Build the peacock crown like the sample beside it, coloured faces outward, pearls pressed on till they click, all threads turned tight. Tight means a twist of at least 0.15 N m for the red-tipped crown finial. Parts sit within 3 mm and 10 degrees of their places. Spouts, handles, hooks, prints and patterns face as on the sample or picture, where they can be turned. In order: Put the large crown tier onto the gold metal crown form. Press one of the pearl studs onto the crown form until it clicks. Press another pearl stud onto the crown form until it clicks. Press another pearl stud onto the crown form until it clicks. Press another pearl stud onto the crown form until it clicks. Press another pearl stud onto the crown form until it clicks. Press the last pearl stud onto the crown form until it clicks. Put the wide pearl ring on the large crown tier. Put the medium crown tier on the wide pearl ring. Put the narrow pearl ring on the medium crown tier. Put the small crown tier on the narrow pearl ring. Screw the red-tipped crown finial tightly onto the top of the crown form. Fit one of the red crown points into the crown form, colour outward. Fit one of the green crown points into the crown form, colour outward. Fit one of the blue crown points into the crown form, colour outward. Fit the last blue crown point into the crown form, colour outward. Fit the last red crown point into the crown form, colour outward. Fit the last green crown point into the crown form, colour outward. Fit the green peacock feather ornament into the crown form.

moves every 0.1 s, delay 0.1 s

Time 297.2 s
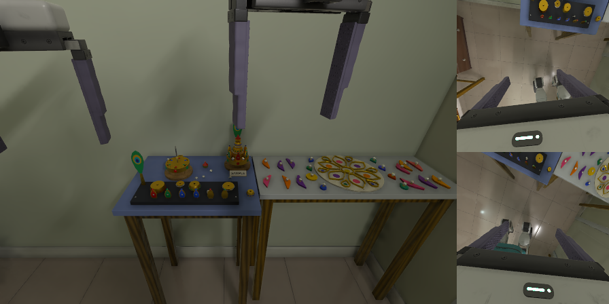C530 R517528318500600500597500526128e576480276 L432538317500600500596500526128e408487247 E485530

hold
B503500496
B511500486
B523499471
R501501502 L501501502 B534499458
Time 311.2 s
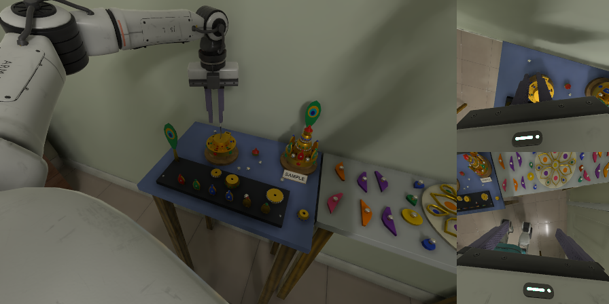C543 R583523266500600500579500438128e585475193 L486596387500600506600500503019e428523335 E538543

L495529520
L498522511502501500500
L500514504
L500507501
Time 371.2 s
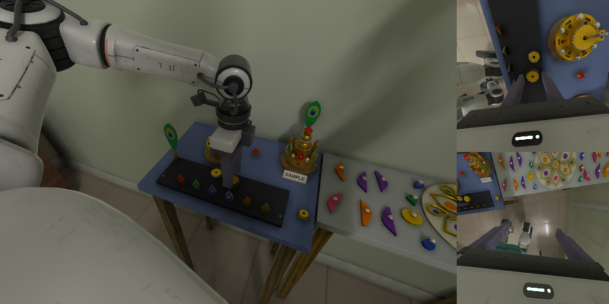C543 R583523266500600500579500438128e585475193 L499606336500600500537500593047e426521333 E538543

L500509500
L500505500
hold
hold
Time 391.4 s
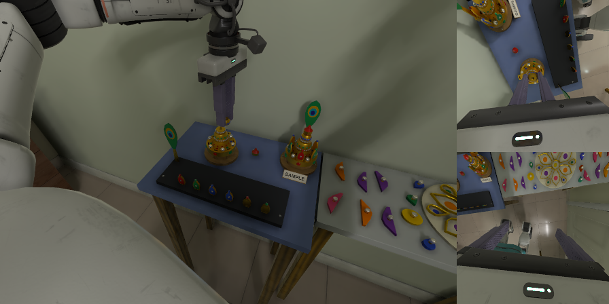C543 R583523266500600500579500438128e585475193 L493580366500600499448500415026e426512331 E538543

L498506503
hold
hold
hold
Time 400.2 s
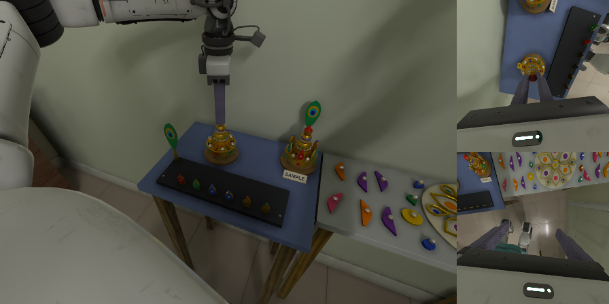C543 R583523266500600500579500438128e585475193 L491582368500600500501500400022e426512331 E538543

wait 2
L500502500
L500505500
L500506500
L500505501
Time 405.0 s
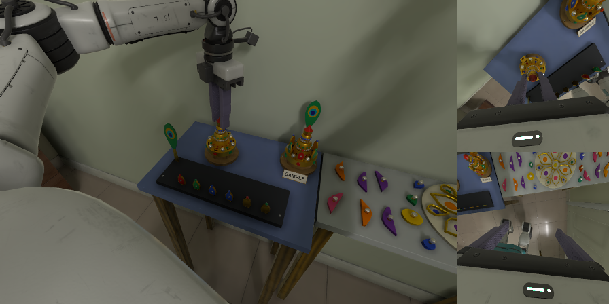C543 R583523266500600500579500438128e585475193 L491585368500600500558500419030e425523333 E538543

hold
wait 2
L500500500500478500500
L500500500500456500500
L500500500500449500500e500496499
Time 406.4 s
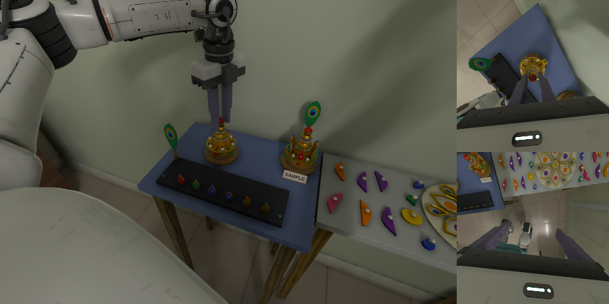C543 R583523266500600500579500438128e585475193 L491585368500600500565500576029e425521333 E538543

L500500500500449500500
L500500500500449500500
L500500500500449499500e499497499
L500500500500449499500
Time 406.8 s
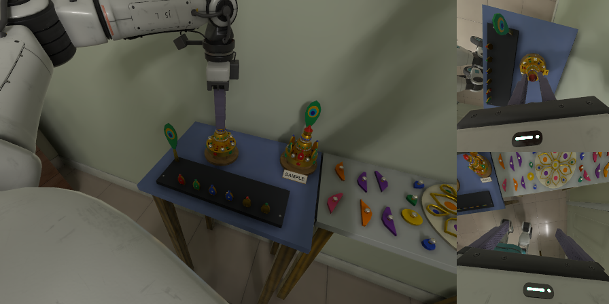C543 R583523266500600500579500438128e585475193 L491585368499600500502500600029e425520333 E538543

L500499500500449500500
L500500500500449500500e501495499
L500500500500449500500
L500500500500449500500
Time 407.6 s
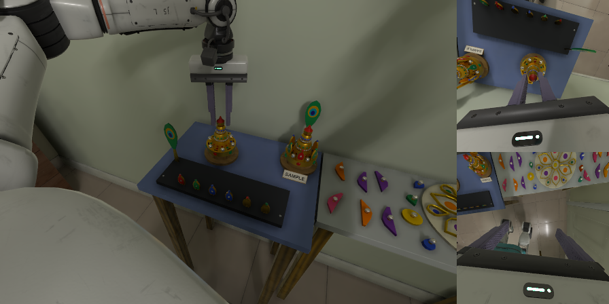C543 R583523266500600500579500438128e585475193 L491585368500600500400500492029e425516332 E538543

L500500500500449500500
L500500500500449500500
L500500500500449500500e501494498
L500500500500449500500
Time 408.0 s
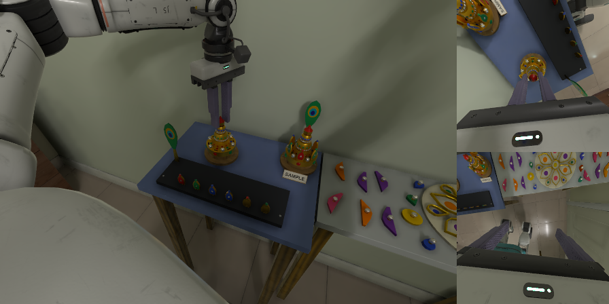C543 R583523266500600500579500438128e585475193 L491585368500600500435500424029e425515332 E538543

L500500500500449500500
L500500500500449500500
L500500500500452500500e501494498
L500500500500470500500
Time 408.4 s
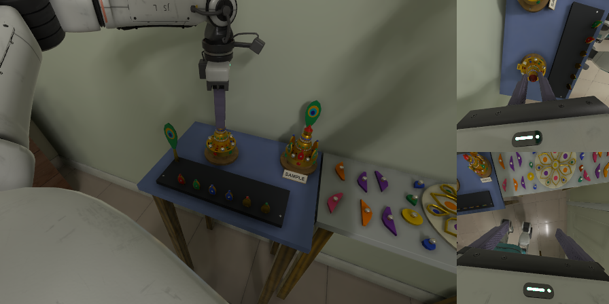C543 R583523266500600500579500438128e585475193 L491585368500600500507500400029e426513331 E538543

hold
hold
L500500500500500500488
hold
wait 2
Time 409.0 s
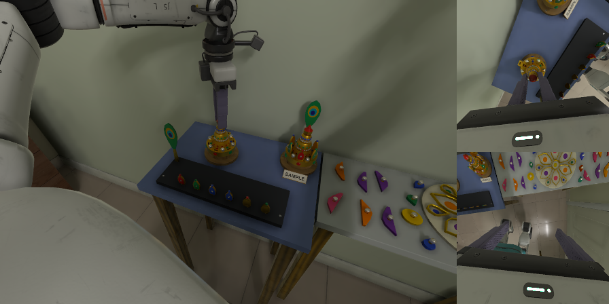C543 R583523266500600500579500438128e585475193 L491585368500600501525501403029e426512331 E538543

hold
hold
L500500500500504500500
L500500500500522500494
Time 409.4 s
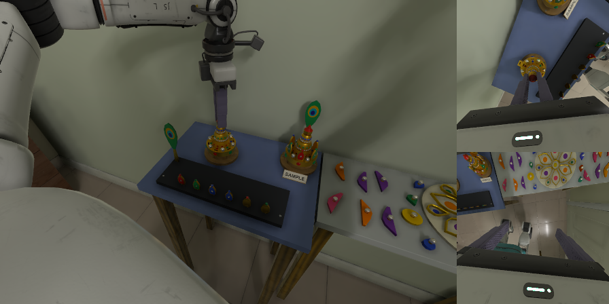C543 R583523266500600500579500438128e585475193 L491585368500600500524500403021e426512331 E538543

L500500500500541500500
L500500500500550500500
L500500500500552500500e500503501
L500500500500552500500
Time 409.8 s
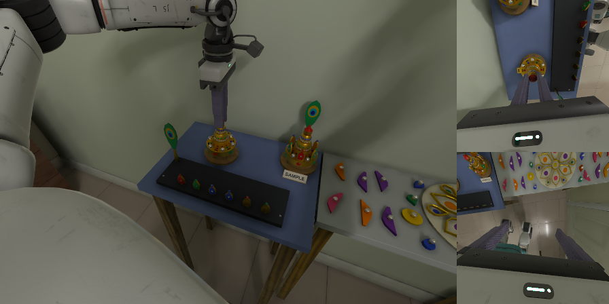C543 R583523266500600500579500438128e585475193 L491585368500600500463500407021e425514331 E538543

L500500500500551500500
L500500500500551500500
L500500501500552500500e501501501
L500500501500552500500
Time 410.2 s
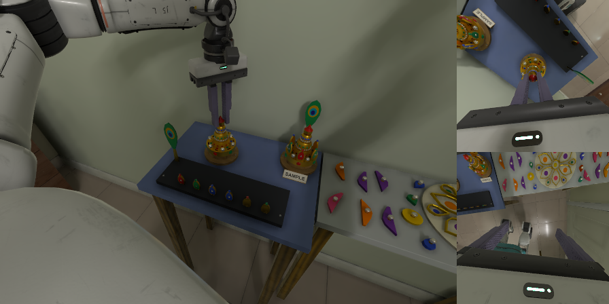C543 R583522266500600500579500438128e585475193 L491585368500600500408500461021e425516332 E538543

L500500501500551500500
L500500501500551500500
L501500501500552500500
L501500501501552500500
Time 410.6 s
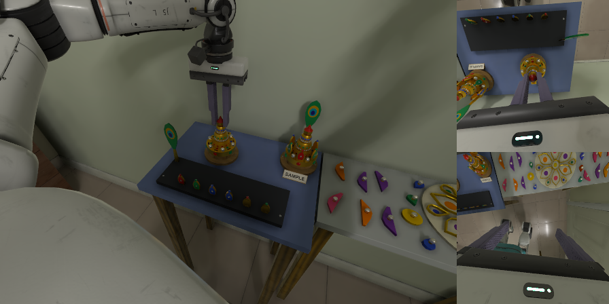C543 R583523266500600500579500438128e585475193 L491585368500600500408501538021e425517332 E538543

L501500501501551500500e500500500
L501500501501551500500
L501500500501552500500
L501500500501552500500
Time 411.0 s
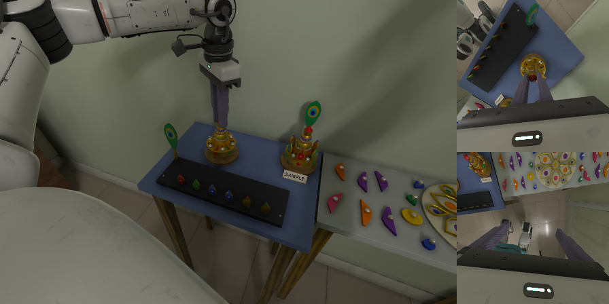C543 R583523266500600500579500438128e585475193 L491585368500600499462501593021e425518332 E538543

L501500500501552500500
L501500500501552500500e500500500
L501500500501551500500
L501500500501551500500
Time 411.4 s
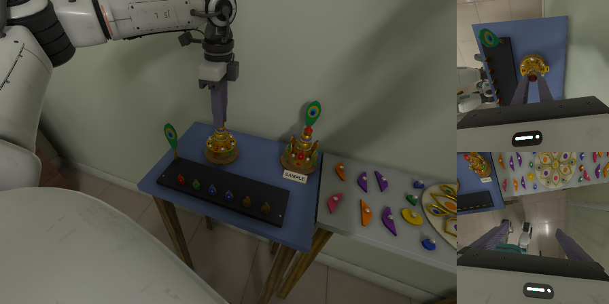C543 R583523266500600500579500438128e585475193 L491585368500600499540501592021e425520333 E538543

L501500500501552499500
L501500499500552499500
L501500499500552499500e499501500
L501500499500552499500
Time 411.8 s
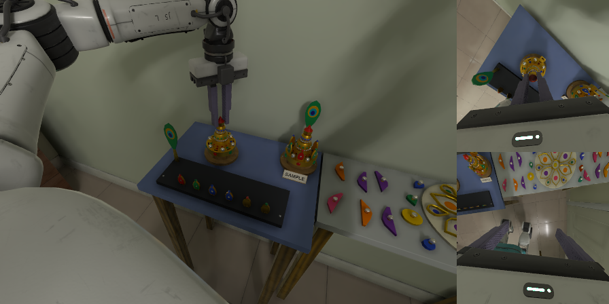C543 R583523266500600500579500438128e585475193 L491585368499600500593501537021e425522333 E538543

L501500499500551499500
L501500499500551499500
L501500499500552499500e499501500
L500500499500552499500
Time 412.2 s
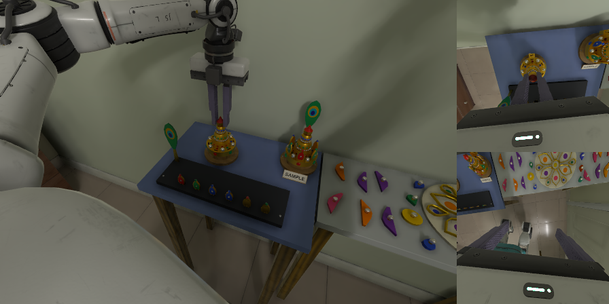C543 R583523266500600500579500438128e585475193 L491585368499600500591501460021e425522333 E538543

L500500499500548500500
L500500499500529500500
L500500499500510500500
hold
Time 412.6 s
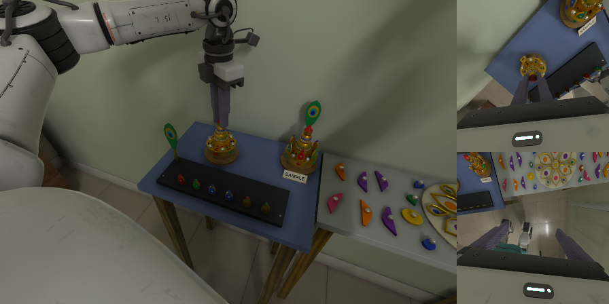C543 R583523266500600500579500438128e585475193 L491585368500600501556501417021e425523333 E538543

hold
L500500500500499500510
L500500500500499500507
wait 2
L500500500500500500500
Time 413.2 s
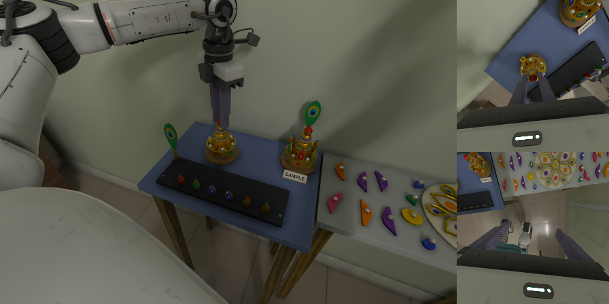C543 R583523266500600500579500438128e585475193 L491585368500600500556501417031e425523334 E538543

hold
hold
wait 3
L500500500500478500500
L500500500500456500500e500496499
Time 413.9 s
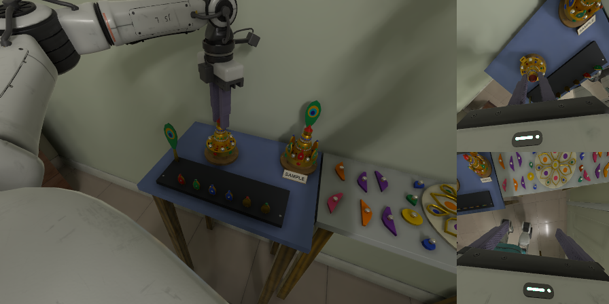C543 R583523266500600500579500438128e585475193 L491585368500600500556501417028e425523334 E538543

L500500500500449500500
L500499500500449499500
L500500500500449499500
L500500500500448500500e500496499
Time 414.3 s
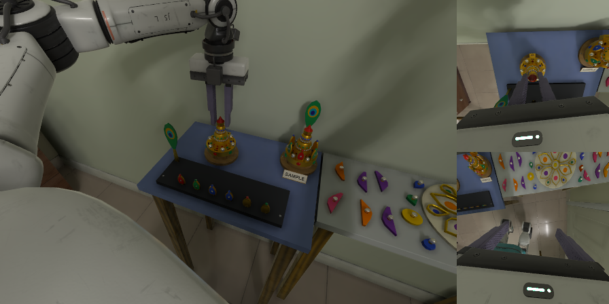C543 R583523266500600500579500438128e585475193 L491585368500600500599500484028e425522333 E538543

L500500500500448500500
L500500500500449500500
L500501500499449500500
L500500500500449500500e500496499
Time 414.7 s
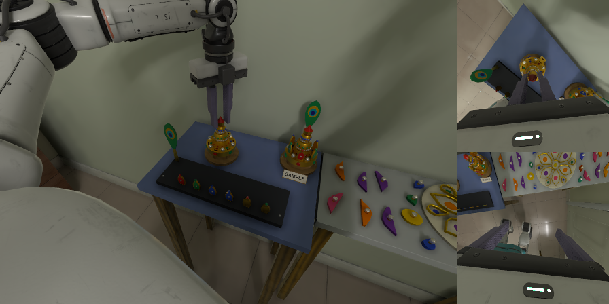C543 R583523266500600500579500438128e585475193 L491585368500600500581500559028e425521333 E538543

L500500499500449500500
L500500499500448499500
L500500501500448499500e500496499
L500500501500449500500
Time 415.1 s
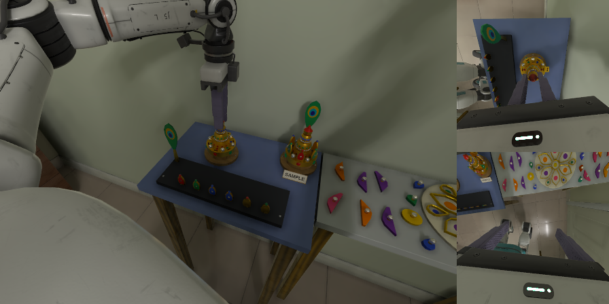C543 R583523266500600500579500438128e585475193 L491585368500600500515500599028e425520333 E538543

L500499500500449500500
L500500500500448500500
L500500500500448500500e501495499
L500500500500449500500
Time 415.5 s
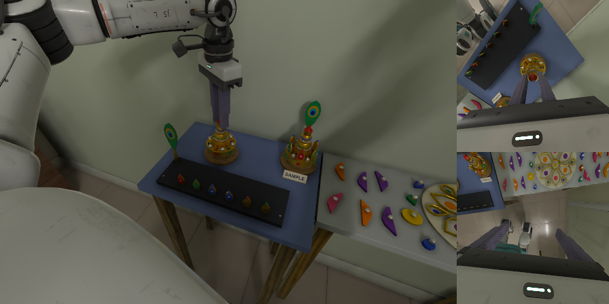C543 R583523266500600500579500438128e585475193 L491585368500600500440500580028e425519333 E538543

L500500500500449500500
L500500500500448500500
L500500500500448500500e501495499
L500500500500449500500
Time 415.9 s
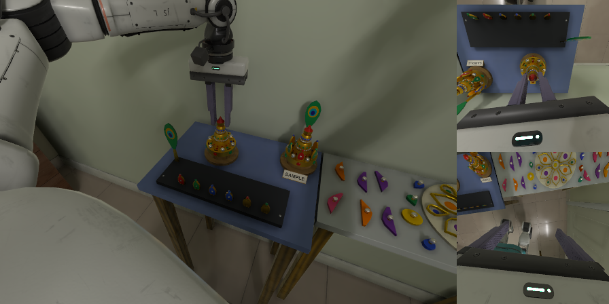C543 R583523266500600500579500438128e585475193 L491585368500600500401500513028e425517332 E538543

L500500500500449500500
L500500500500449500500
L500500500500449500500e501494498
L500500500500448500500
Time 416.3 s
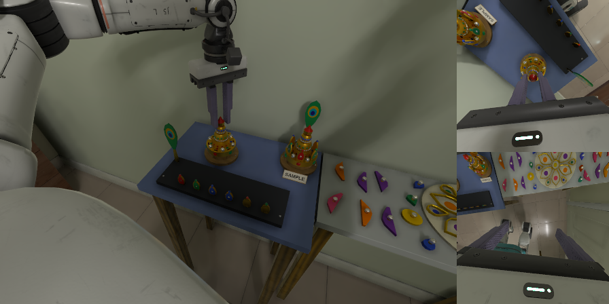C543 R583523266500600500579500438128e585475193 L491585368500600500420500439028e425516332 E538543

L500500500500448500500
L500500500500449500500
L500500500500449500500
L500500500500452500500e502493498
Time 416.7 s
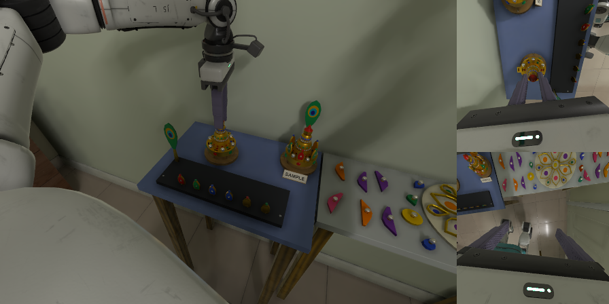C543 R583523266500600500579500438128e585475193 L491585368500600500478500403028e426514331 E538543

L500500500500470500500
hold
hold
L500500500500500500488
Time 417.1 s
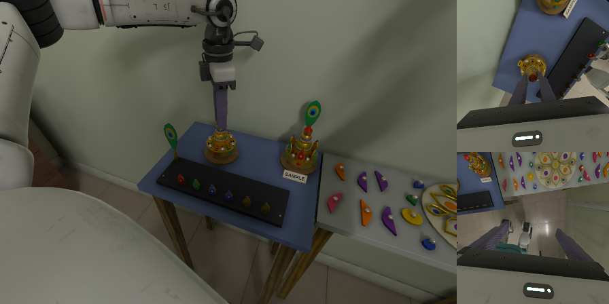C543 R583523266500600500579500438128e585475193 L491585368500600500523500403028e426512331 E538543

hold
hold
hold
L500500500500504500500
L500500500500522500494
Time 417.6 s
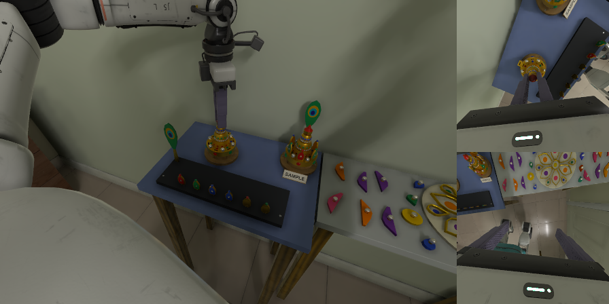C543 R583523266500600500579500438128e585475193 L491585368500600500524500403022e426512331 E538543

L500500500500541500500
L500500500500550500500
L500500500500552500500
L500500500500552500500e500502501
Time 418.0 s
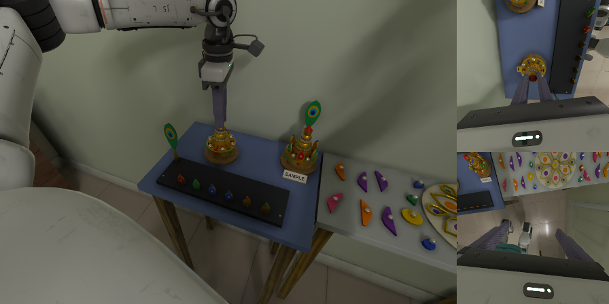C543 R583523266500600500579500438128e585475193 L491585368500600500481500402021e425514331 E538543

L500500500500551500500
L500500500500551500500
L500500500500552500500
L500500501500552500500
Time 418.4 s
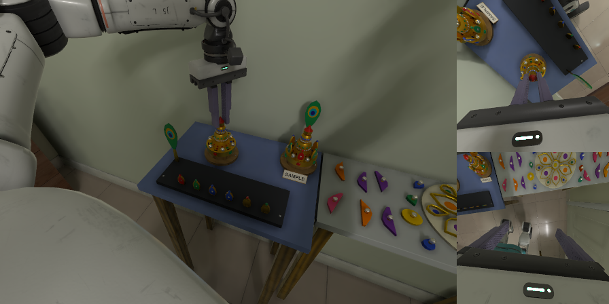C543 R583523266500600500579500438128e585475193 L491585368500600500417500444021e425516332 E538543

L500500501500551500500e502501501
L500500501500551500500
L501500501501552500500
L501500501501552500500
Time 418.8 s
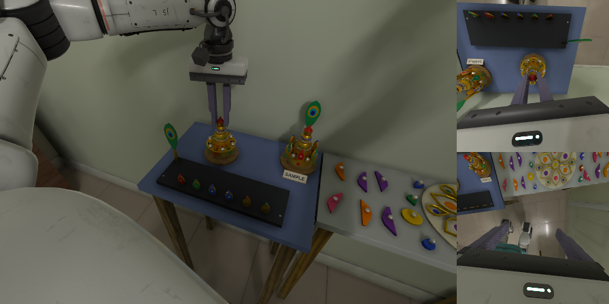C543 R583523266500600500579500438128e585475193 L491585368501600500402501520021e425517332 E538543

L501500500501551500500
L501500500501551500500e500500500
L501500500501552500500
L501500500501552500500
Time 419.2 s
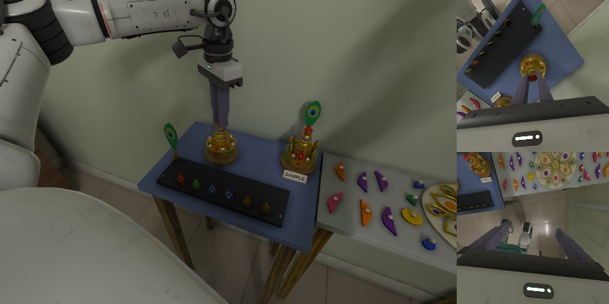C543 R583523266500600500579500438128e585475193 L491585368500600499445501584021e425519332 E538543

L501500500501552500500
L501500500501552500500
L501500500501552500500e500500500
L501500500501552500500
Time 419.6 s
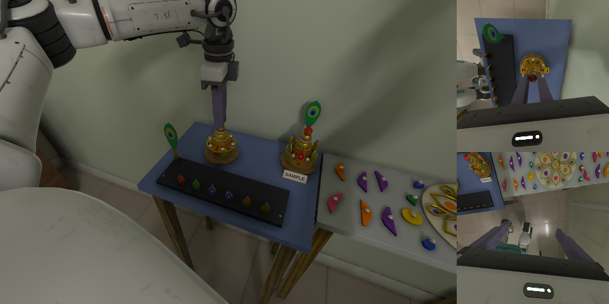C543 R583523266500600500579500438128e585475193 L491585368500600499531501595021e425521333 E538543

L501500500500552499500
L501500499500552499500
L501500499500552499500
L501500499500552500500e498500499
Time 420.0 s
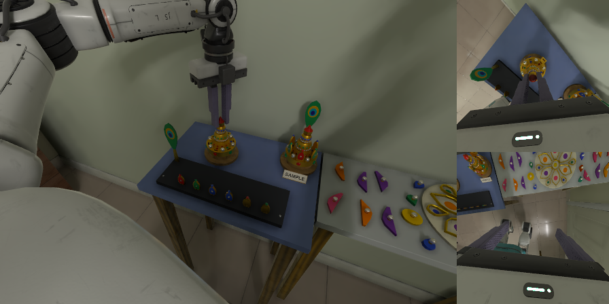C543 R583523266500600500579500438128e585475193 L491585368499600500589501545021e425521333 E538543

L501500499500553500500
L500500500500554500500
L500500501500554500500
L501500500500553500500
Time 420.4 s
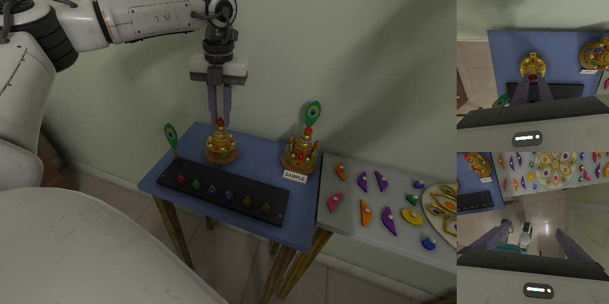C543 R583523266500600500579500438128e585475193 L491585368500600500595500469022e425522333 E538543

L501500500500550500500e500500500
L500500500500532500500
hold
hold
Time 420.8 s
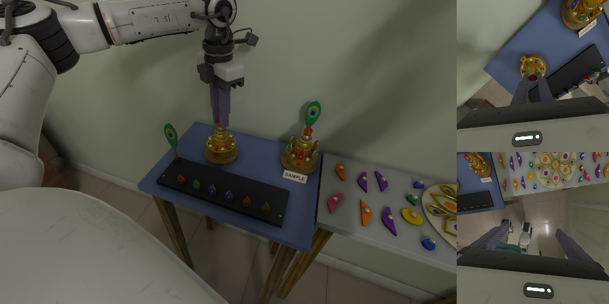C543 R583523266500600500579500438128e585475193 L491585368500600500557500418022e425523333 E538543

L500500500500502500500
hold
L500500500500502500510
L500500500500501500507
hold
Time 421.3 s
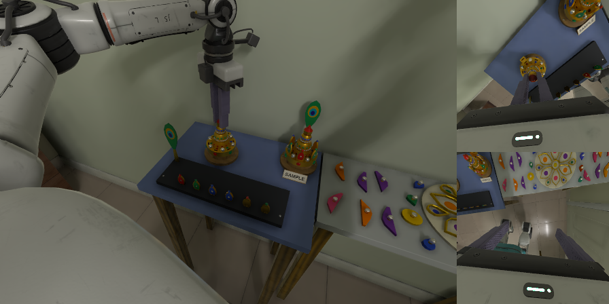C543 R583523266500600500579500438128e585475193 L491585368500600500556500417022e425523333 E538543

hold
L500500500500501500500
hold
hold
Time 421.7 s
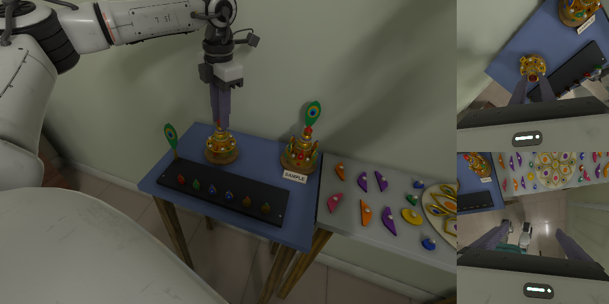C543 R583523266500600500579500438128e585475193 L491585368500600500555500416029e425523333 E538543

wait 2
L500493500
L499485499500499500500
L497477496500493500500
L494476492500485500488
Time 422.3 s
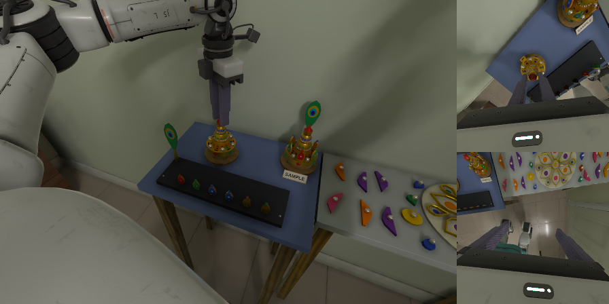C543 R583523266500600500579500438128e585475193 L491583368500600500555500416029e425522333 E538543

L490489487500475500500
L486506482500466500500
L484513480499462500500e478503492
L484513479499461500500
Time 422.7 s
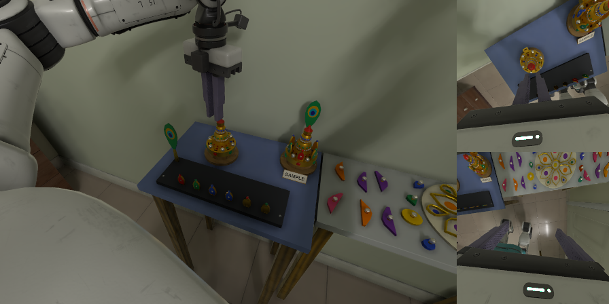C543 R583523266500600500579500438128e585475193 L488577363500600501577500436017e419522331 E538543

L485513479500460500500
L485513479500460500500
L484513479499461500500
L484513480499461500500
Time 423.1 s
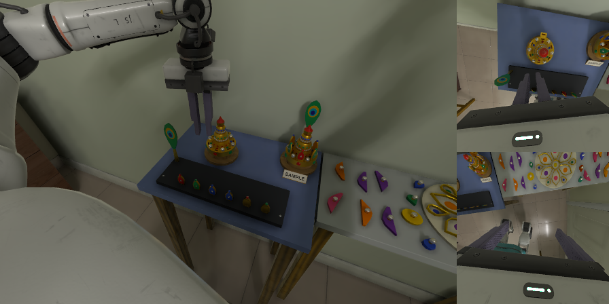C543 R583523266500600500579500438128e585475193 L481582354500600501600500491017e410524327 E538543

L484513480499461500500
L484513479499461500500
L484513479499461500500
L485513480500461500500
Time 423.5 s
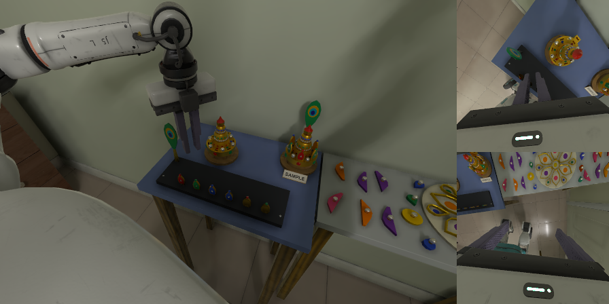C543 R583523266500600500579500438128e585475193 L473589344500600500583500555017e401530323 E538543

L486512482500465500500
L488511485499471500500
L493512490499482500500
L497511496500492500500
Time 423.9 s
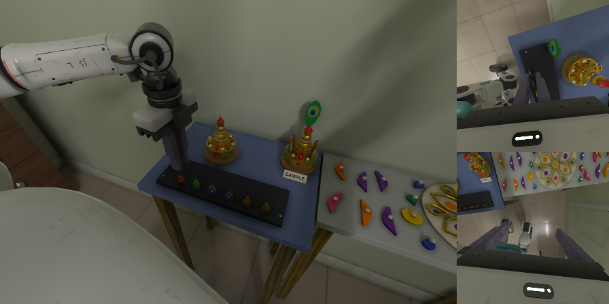C543 R583523266500600500579500438128e585475193 L467594337500600500549500587017e394534318 E538543

L499507499
hold
hold
hold
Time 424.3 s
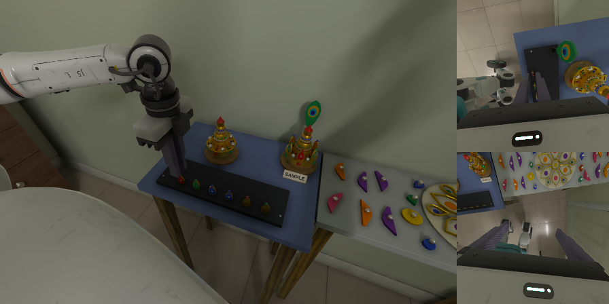C543 R583523266500600500579500438128e585475193 L466598335500600500538500593017e393536317 E538543

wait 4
L500505500
L500511501
L500515501
L500516500499499500500
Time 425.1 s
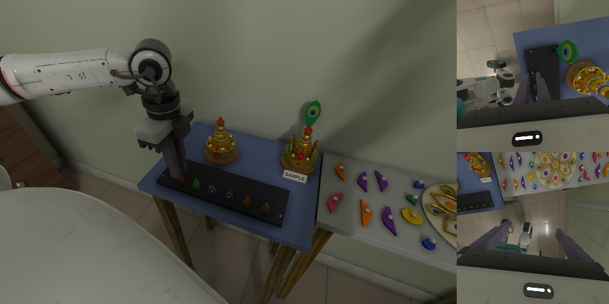C543 R583523266500600500579500438128e585475193 L466600335500600500538500593017e393536317 E538543

L500512500
L500507500
L500503500
hold
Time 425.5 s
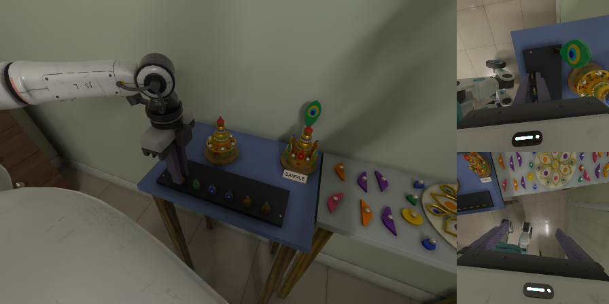C543 R583523266500600500579500438128e585475193 L466605335500600499537501593017e393536317 E538543

hold
L500500500500500500483
hold
hold
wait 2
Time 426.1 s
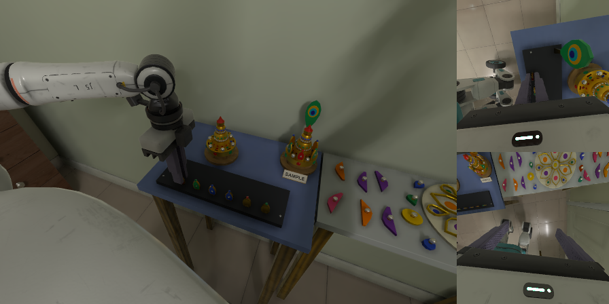C543 R583523266500600500579500438128e585475193 L466605335500600499537501593003e393537317 E538543

hold
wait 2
L500494500
L501486501
L505478505
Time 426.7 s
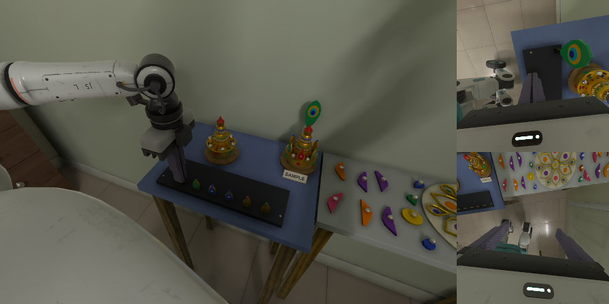C543 R583523266500600500579500438128e585475193 L466604335500600499537501593002e393536317 E538543

L511474512e512486509
L520480522
L528488531
L531493534
